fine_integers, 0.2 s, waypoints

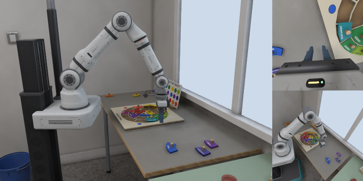R 540 19 64, -1 0 -100, -9 100 0, 30. Base. Camera 482 -1238 575, -6 96 -26, 100 6 -2
53983,1895,6415,1370,-31289,-71,3025,0,0,0

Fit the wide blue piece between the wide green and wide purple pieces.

56471,-10061,6391,-3169,-31179,62,3025,45,0,0
